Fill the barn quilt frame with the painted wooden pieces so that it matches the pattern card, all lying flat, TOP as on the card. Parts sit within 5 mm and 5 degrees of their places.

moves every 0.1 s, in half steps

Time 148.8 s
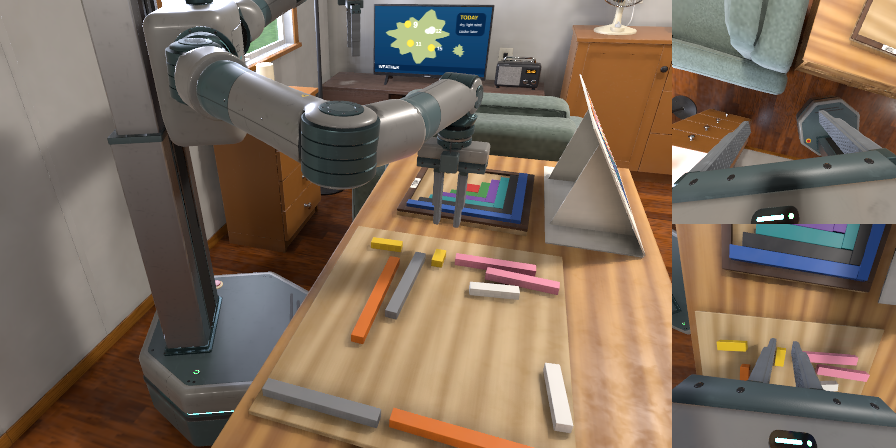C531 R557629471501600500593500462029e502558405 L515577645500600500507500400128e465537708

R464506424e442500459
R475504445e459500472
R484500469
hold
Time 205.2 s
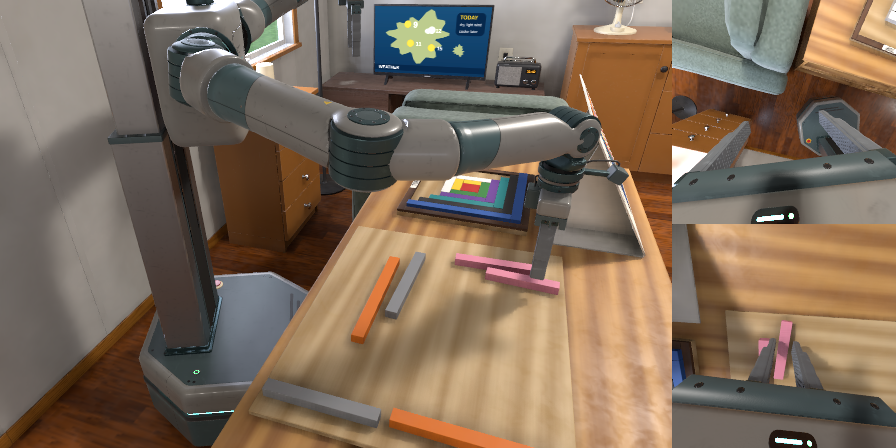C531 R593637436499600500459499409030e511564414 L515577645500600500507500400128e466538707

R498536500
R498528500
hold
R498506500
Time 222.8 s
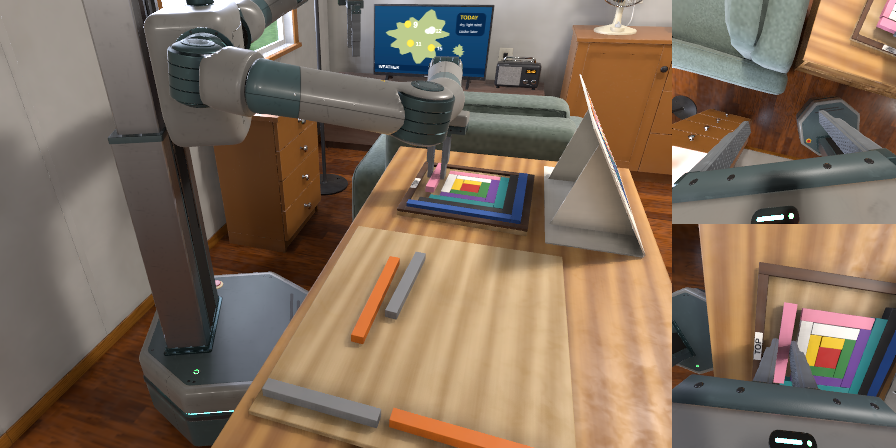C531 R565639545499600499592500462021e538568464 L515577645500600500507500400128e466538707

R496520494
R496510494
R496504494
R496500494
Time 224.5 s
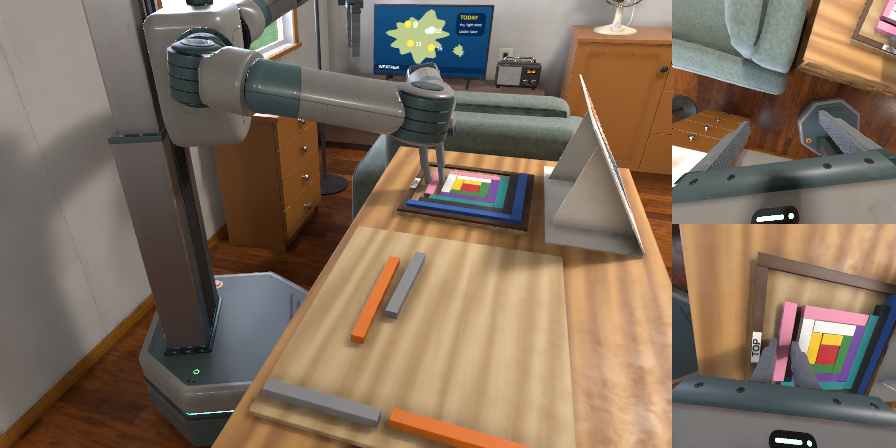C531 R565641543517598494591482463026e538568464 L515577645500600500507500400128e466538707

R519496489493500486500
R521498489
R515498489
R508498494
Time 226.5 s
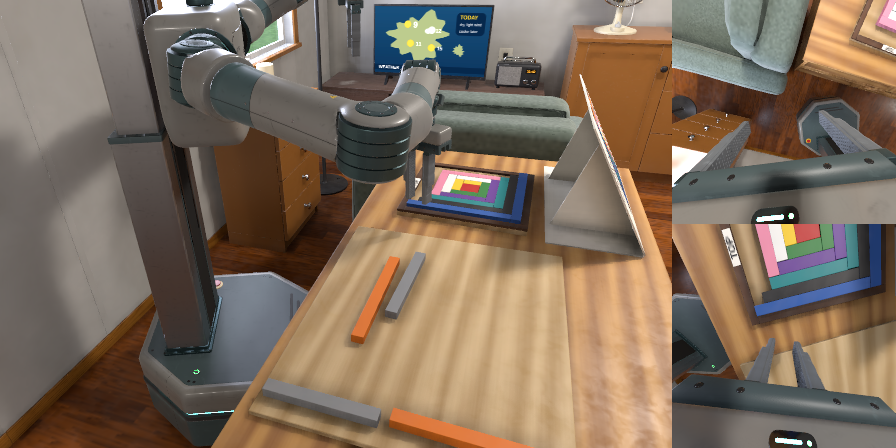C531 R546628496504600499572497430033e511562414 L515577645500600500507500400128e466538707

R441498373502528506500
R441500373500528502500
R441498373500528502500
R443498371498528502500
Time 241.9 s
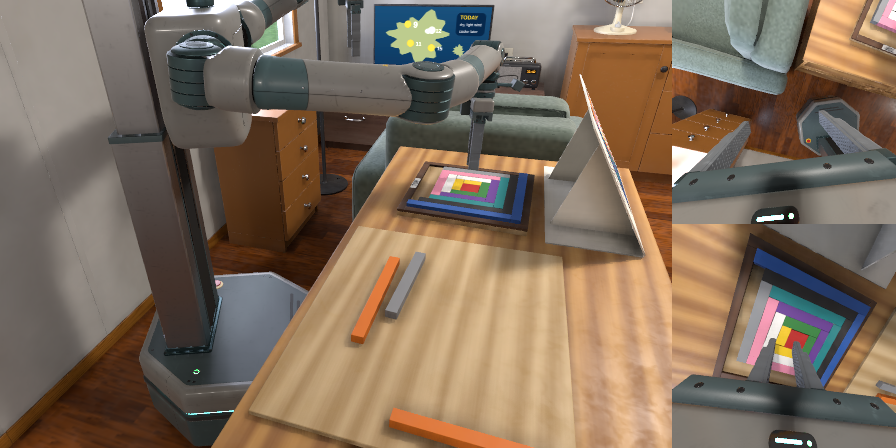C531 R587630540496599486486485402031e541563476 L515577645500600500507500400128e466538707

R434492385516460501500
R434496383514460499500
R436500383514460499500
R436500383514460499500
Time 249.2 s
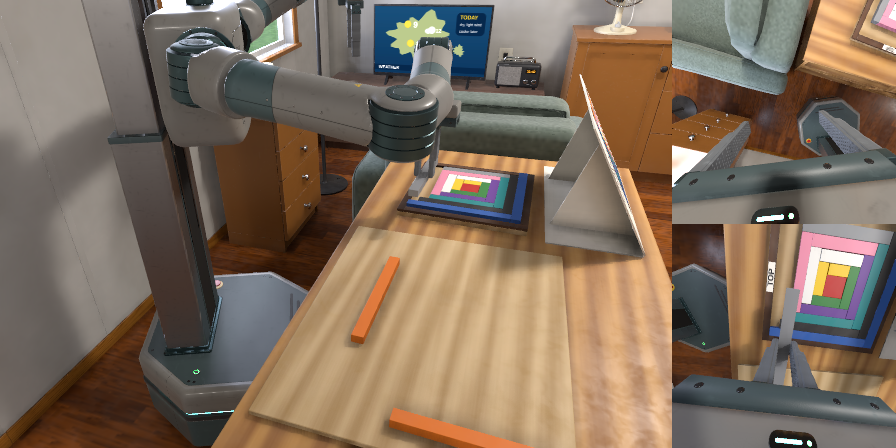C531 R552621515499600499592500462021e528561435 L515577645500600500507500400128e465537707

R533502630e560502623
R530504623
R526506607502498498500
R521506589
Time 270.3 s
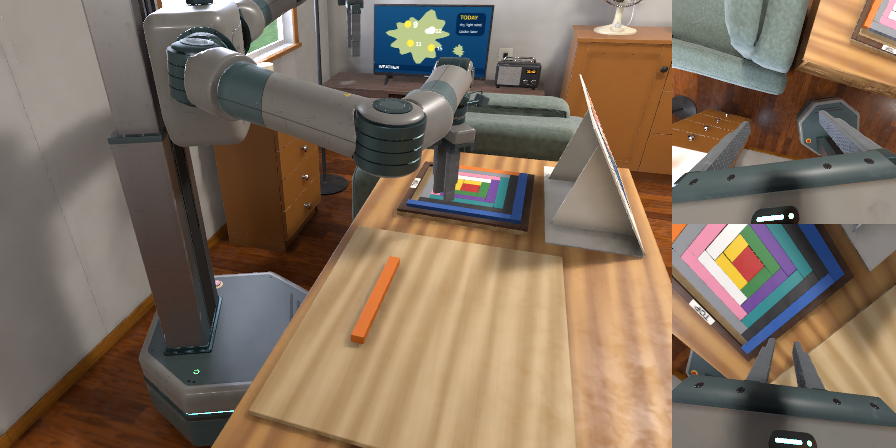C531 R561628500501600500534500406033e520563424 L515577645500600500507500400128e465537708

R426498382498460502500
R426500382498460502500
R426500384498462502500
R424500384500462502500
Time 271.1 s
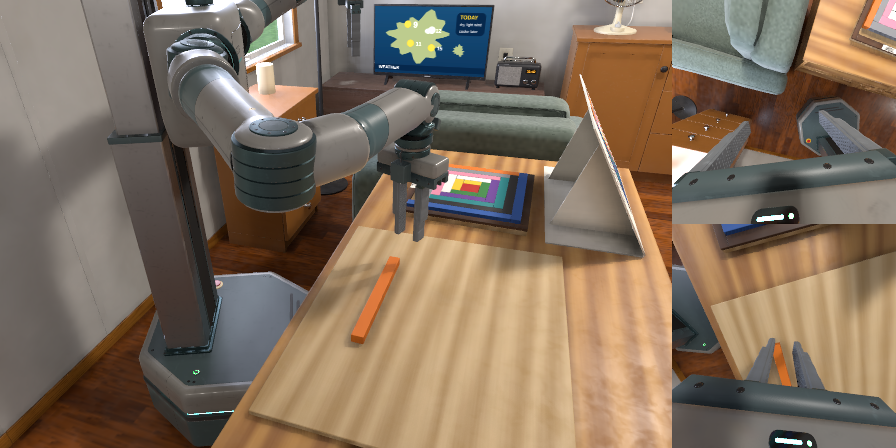C531 R536628459501600500573500432033e482559392 L515577645500600500507500400128e465537707

R428502390498462502500
R433504395498462502500
R441506407498462502500
R450506422500464500500
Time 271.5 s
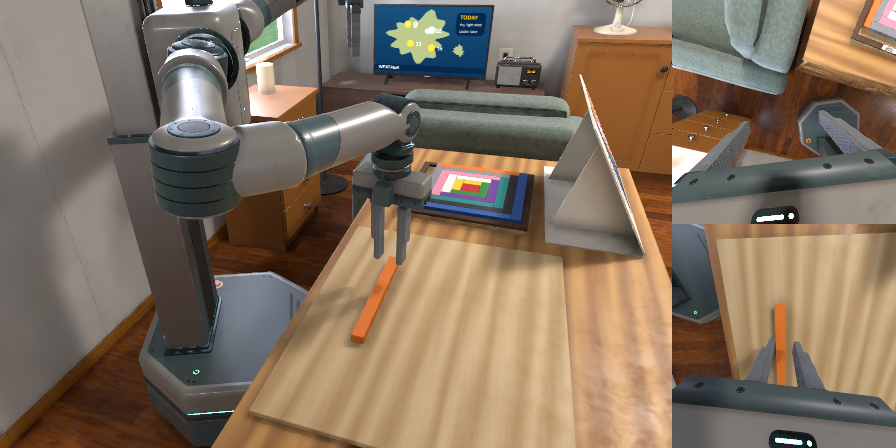C531 R523630439500600500588500453033e460556385 L515577645500600500507500400128e465537707

R463504442500470500500
R474504461500480500500
R485502481498488500500
hold
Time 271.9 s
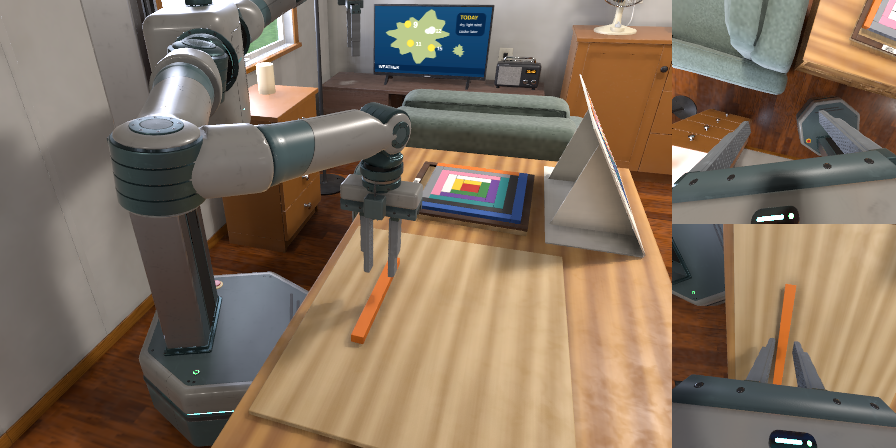C531 R519630432501600500593500463033e450554383 L515577645500600500507500400128e465537707

hold
hold
R498498500
hold
hold
R500498502
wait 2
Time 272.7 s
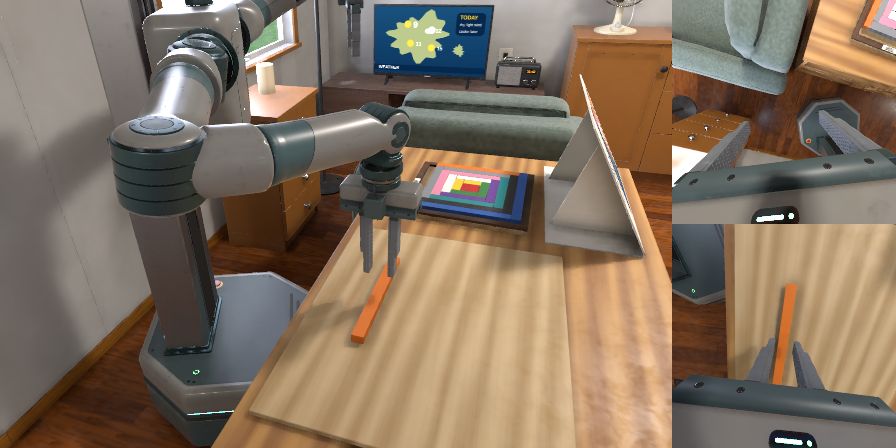C531 R519630432500600500593499464033e450554383 L515577645500600500507500400128e465537707

hold
R498522502502500500500
R498546504502500502500
R498556504
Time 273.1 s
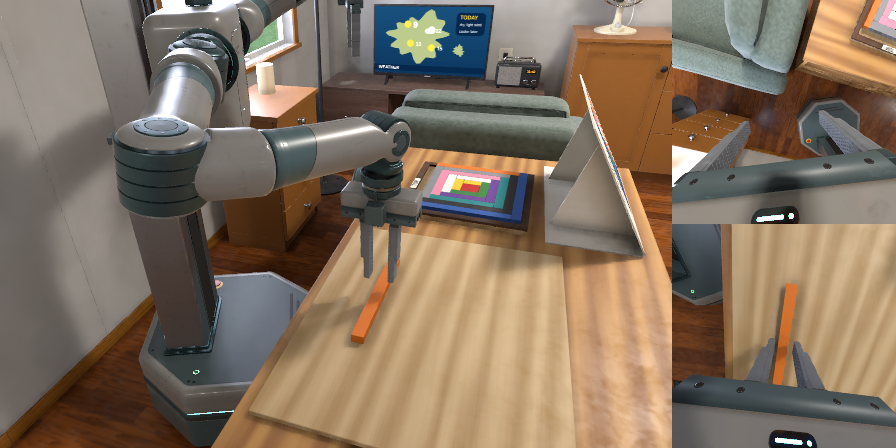C531 R519635432500600501593500464033e451555383 L515577645500600500507500400128e465537707

R498550502
R500534502
R498524500
hold
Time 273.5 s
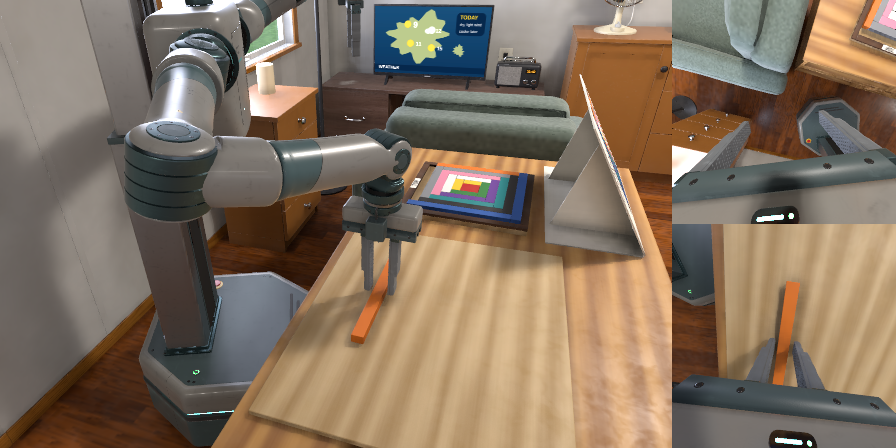C531 R520642433499600501593501464033e453556383 L515577645500600500507500400128e465537707

hold
hold
R498498500500500500485
hold
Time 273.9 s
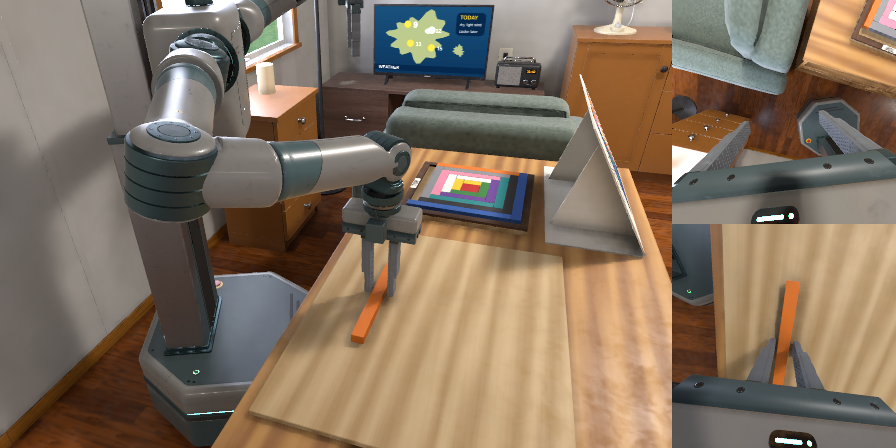C531 R519642433499600501593501464021e453556383 L515577645500600500507500400128e465537707

hold
hold
hold
R498498502
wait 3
R498462500
R500428504
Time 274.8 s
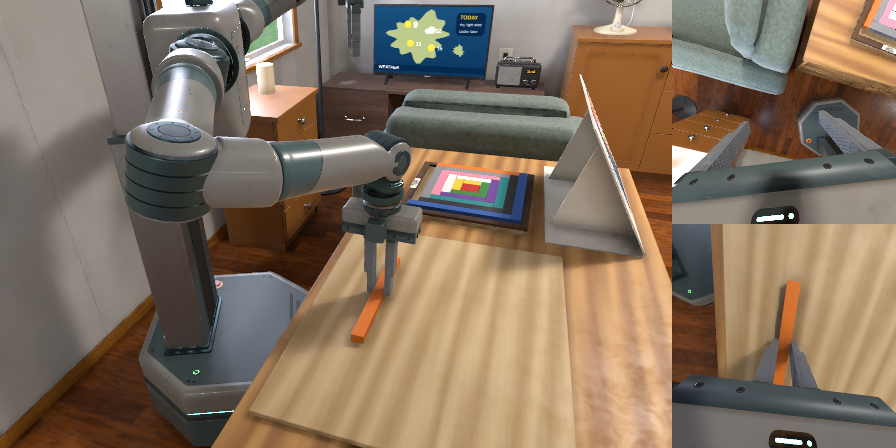C531 R519642433499600501593501464021e452556383 L515577645500600500507500400128e465537707

R507404524
R517408551
R526426583498500500500e583500514
R535446604
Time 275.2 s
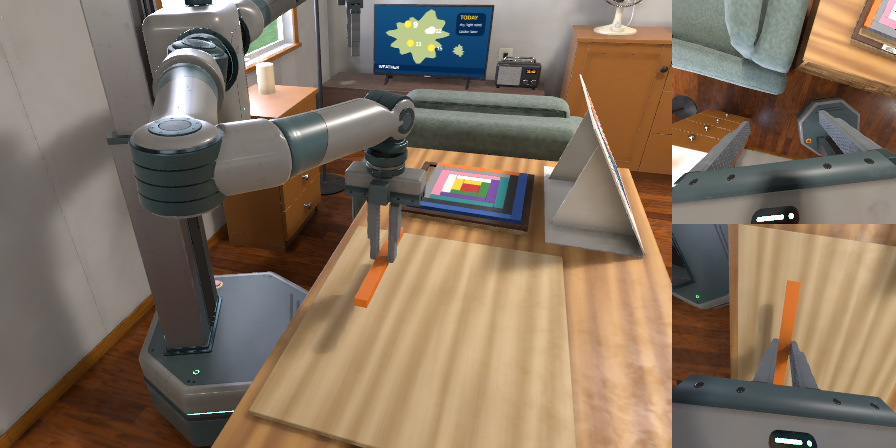C531 R522626440500600501593500464021e458555384 L515577645500600500507500400128e465537707

R540466618
R541480626500502500500
R541488632
R543494632e638510567
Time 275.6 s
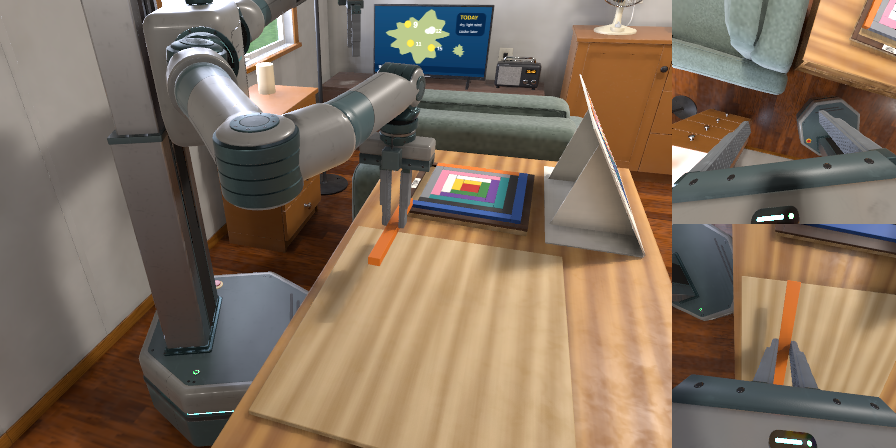C531 R529621461500600500593500463021e480557392 L515577645500600500507500400128e465537707

R543496632500500498500
R543498632
R543498632
R545498632
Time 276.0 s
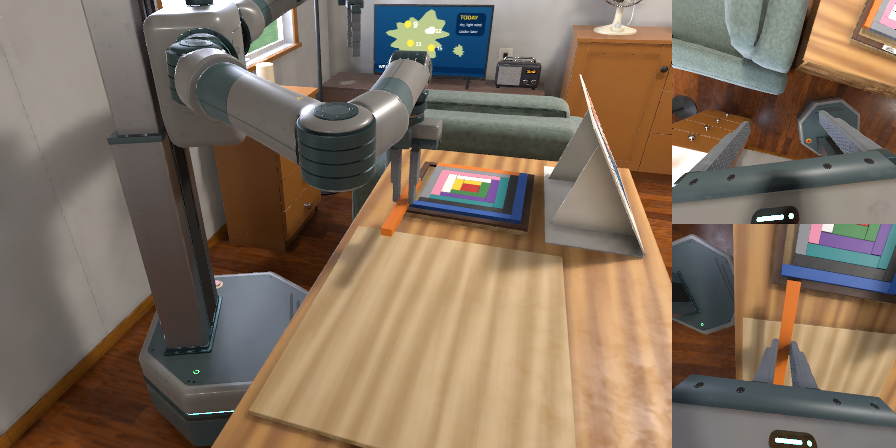C531 R537621484500600499593500463021e504559407 L515577645500600500507500400128e465537707

R543498632e610504609
R543498632
R543498632
R543498632
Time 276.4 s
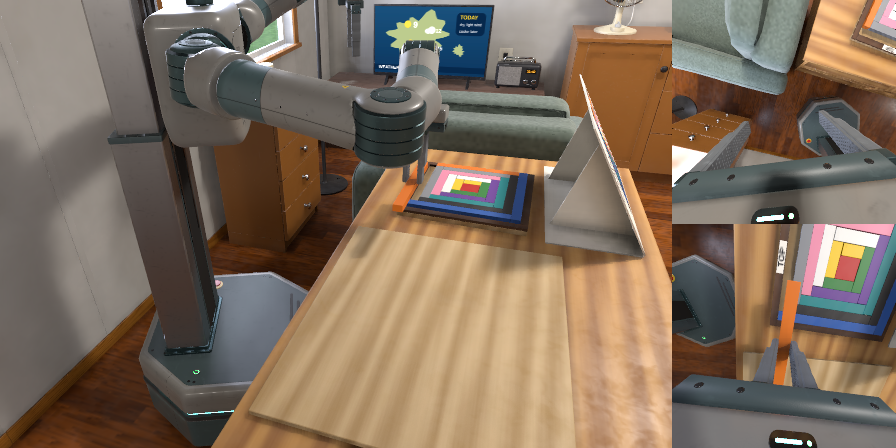C531 R544621507500600499593500463021e522560426 L515577645500600500507500400128e465537707

R543500630502502498500
R543500630
R541504626
R540504620
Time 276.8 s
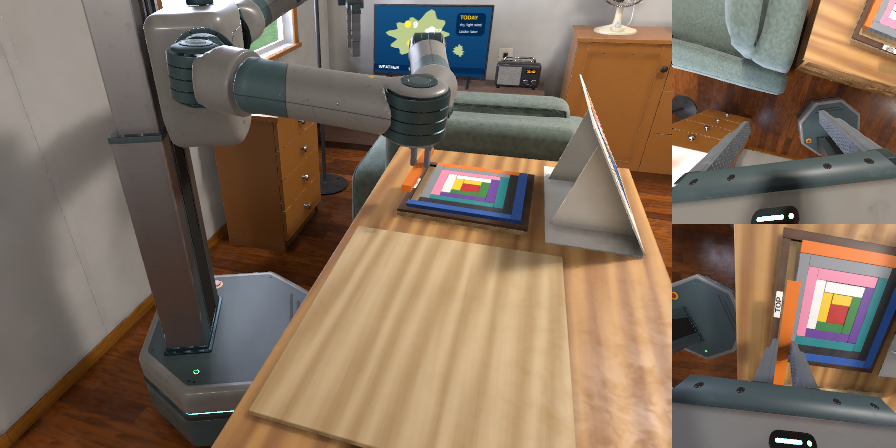C531 R552621530500600499593500463021e534561448 L515577645500600500507500400128e465537707

R535506604
R528506587
R519504563
R514502541
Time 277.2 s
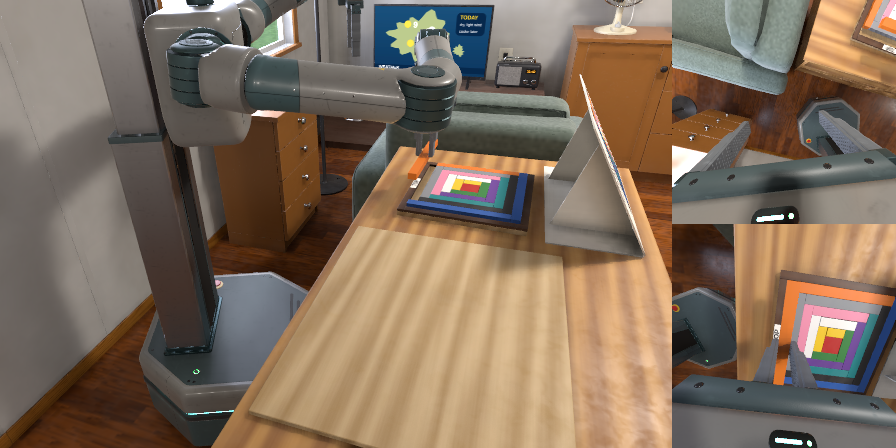C531 R557623547500600499593500463021e539561464 L515577645500600500507500400128e465537707

R507500522
hold
hold
hold
hold
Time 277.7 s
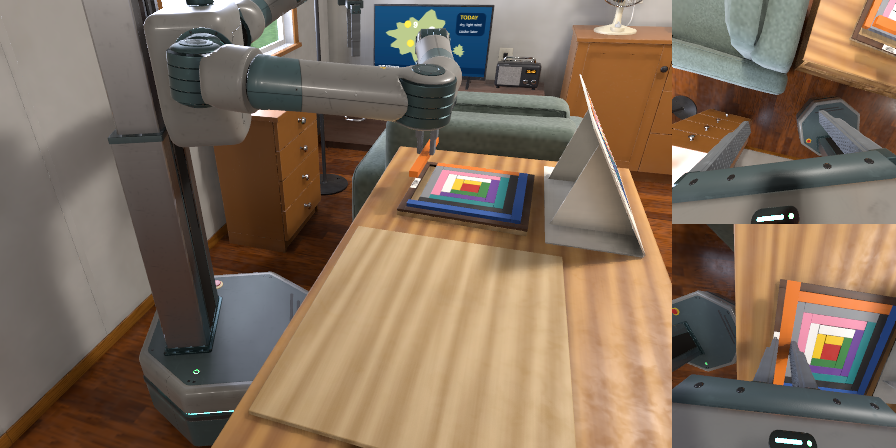C531 R558623550501600500593499463021e540562467 L515577645500600500507500400128e465537707

hold
hold
R500498496
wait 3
R498498498
hold
hold
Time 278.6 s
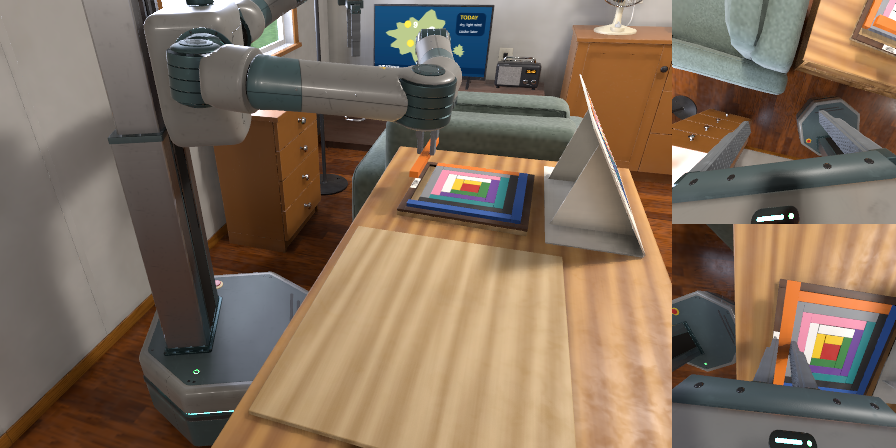C531 R559623550501600500593499463021e540562467 L515577645500600500507500400128e465537707

R498534496500500502500e498516498
R498568496
R498584496
R498570496
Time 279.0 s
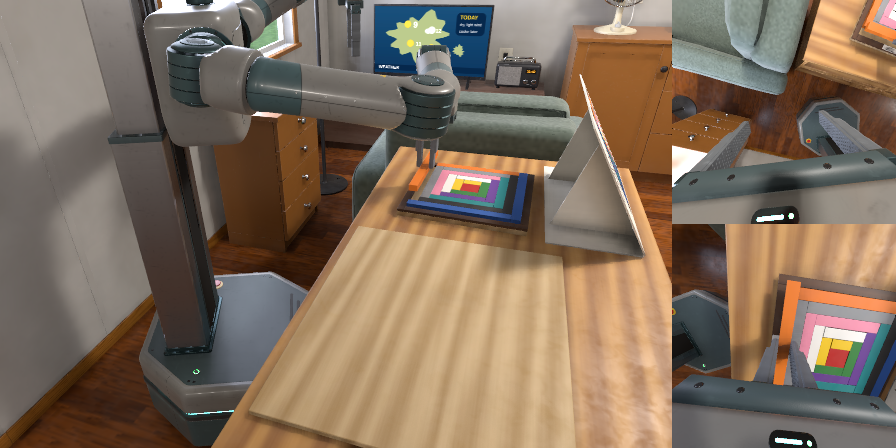C531 R559634549500600500593500462021e539566467 L515577645500600500507500400128e465537708

R498546498
R498526496
R500510494
R502504492
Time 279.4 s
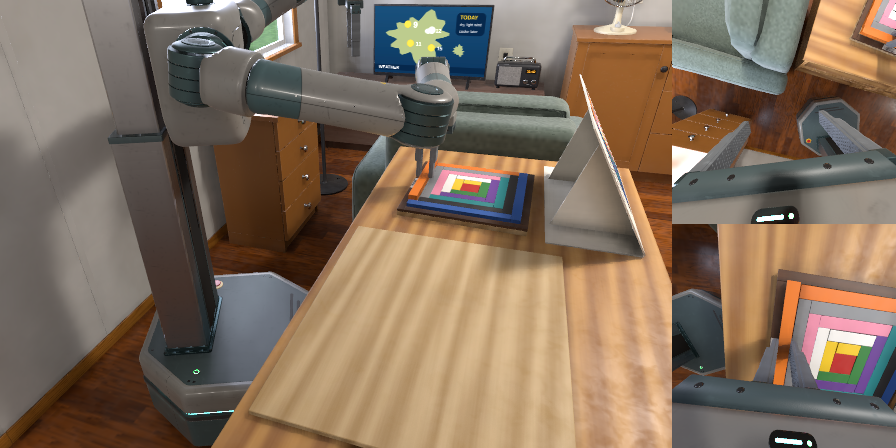C531 R559639549500600500593500463021e539570466 L515577645500600500507500400128e465537708

R502502492
hold
R500504496
R500506496
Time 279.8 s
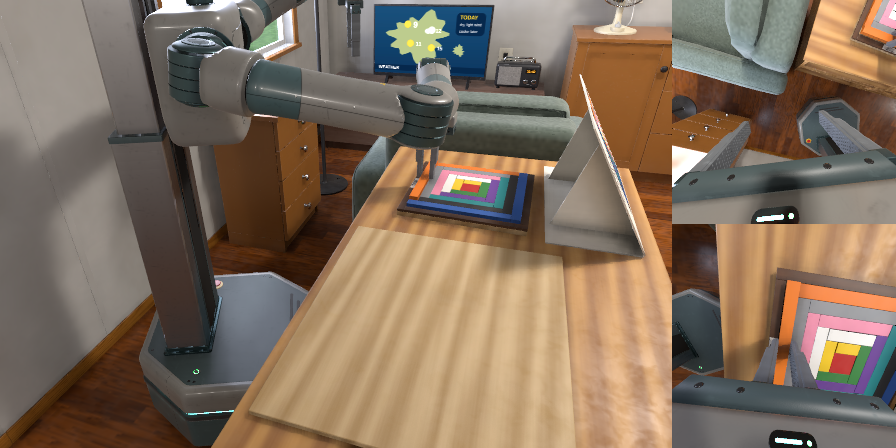C531 R559639549500600500593500463021e539570466 L515577645500600500507500400128e465537708

hold
hold
hold
R498500496500500500515
R498500496500500500506
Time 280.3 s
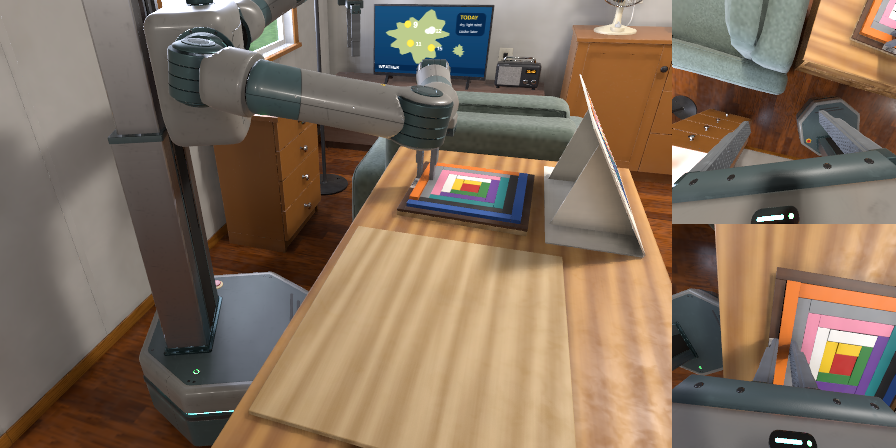C531 R559640549500600500593500463022e538571466 L515577645500600500507500400128e465537708

hold
hold
R498494500
R500462500
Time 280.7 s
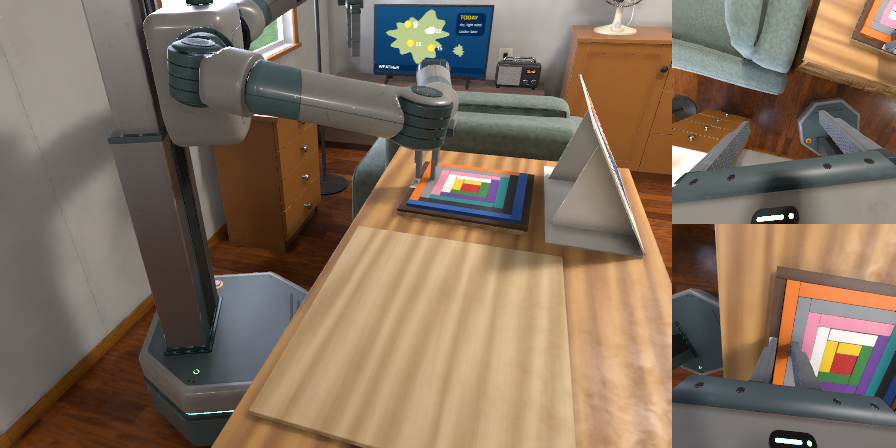C531 R559640548500600500593500463027e538571466 L515577645500600500507500400128e465537707

R502426496
R515398483
R528390467500500500533
R538388458
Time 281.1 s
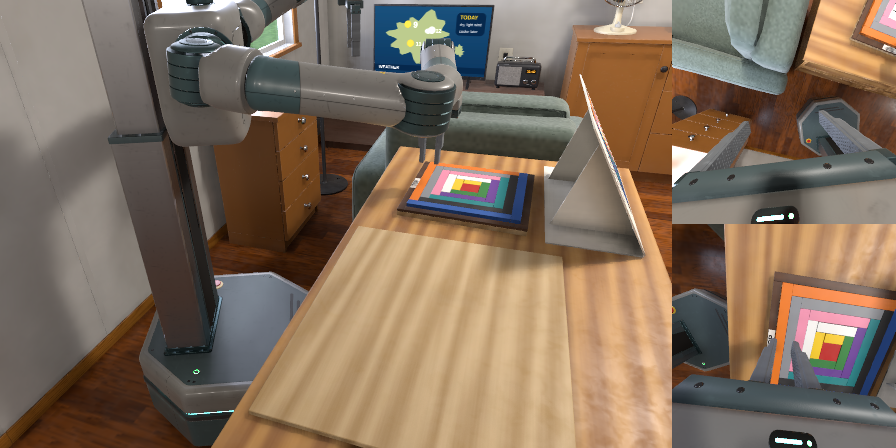C531 R561628547500600500593500463027e539562464 L515577645500600500507500400128e465537708

R538390458
R534402460
R530416464
R525446471
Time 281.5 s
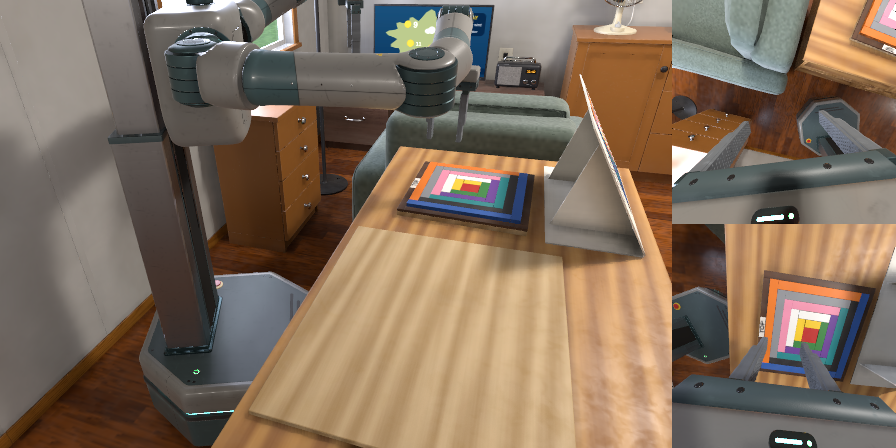C531 R567610540500600500593500463060e538552460 L515577645500600500507500400128e465537708

R517472479
R509492486
hold
hold
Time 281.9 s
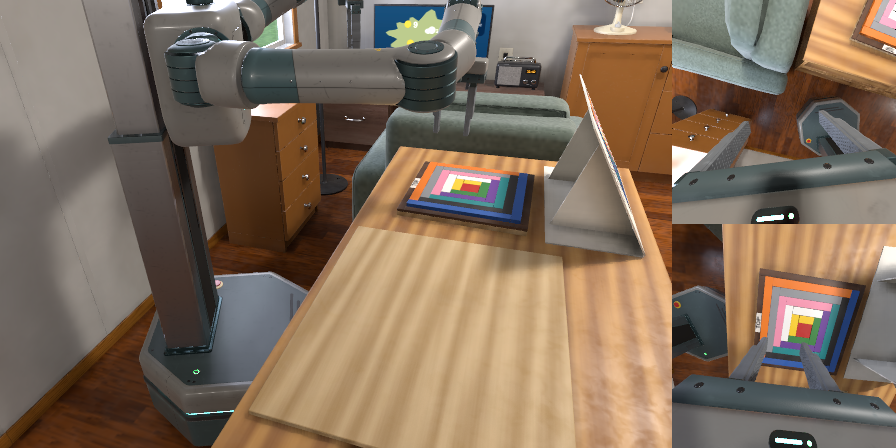C531 R571605537499600500593501463060e538550459 L515577645500600500507500400128e465537708

hold
hold
hold
hold
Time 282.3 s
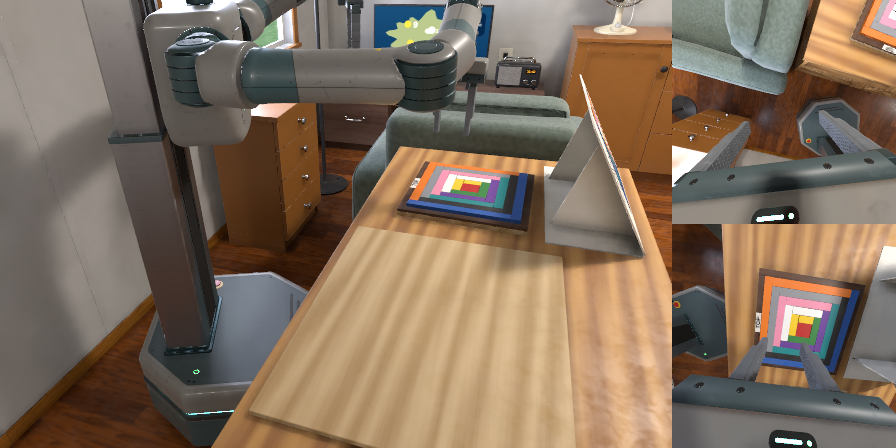C531 R571605537500600500593500463060e538550459 L515577645500600500507500400128e465537708

hold
hold
hold
hold
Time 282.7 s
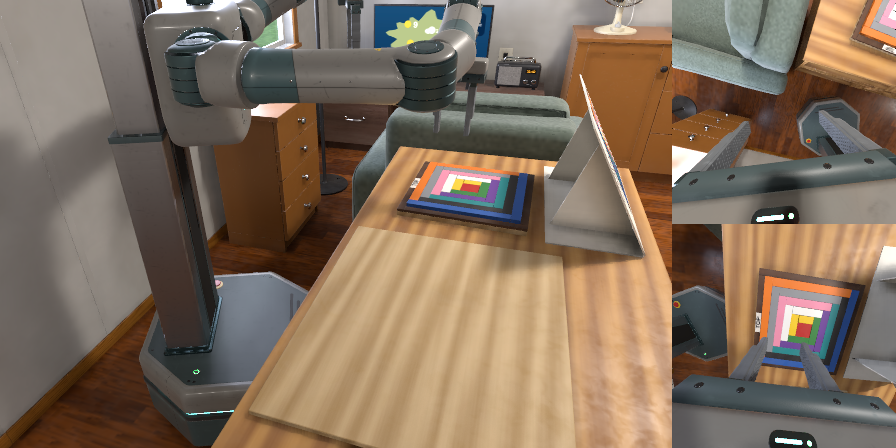C531 R571605537500600500593500463060e538550459 L515577645500600500507500400128e465537708

done
